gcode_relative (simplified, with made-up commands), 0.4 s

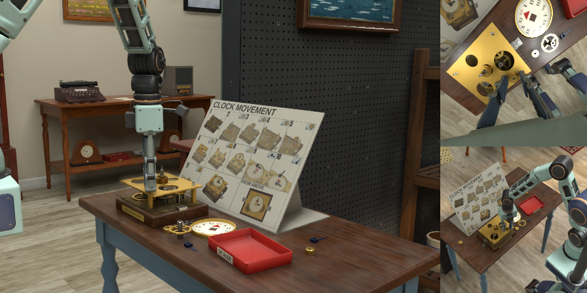R 431 142 103, 1 0 -100, -35 -94 0, 33. Base. Camera -32 -847 395, 55 81 -19, 83 -56 1

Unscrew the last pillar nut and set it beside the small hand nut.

G91 G1 X0.3 Y-0.3 Z0.1 A0.2 B0.2 C-25.4 S18.8
